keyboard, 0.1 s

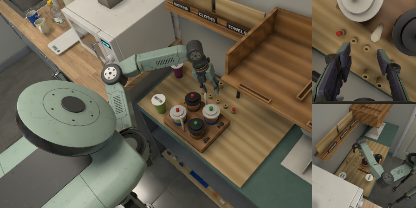R 62 965 751, 22 97 -11, -92 24 30, 46. Base. Camera 1128, -17 79 58, 98 21 0

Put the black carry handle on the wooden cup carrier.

> d12 f7 w14 q9 j3
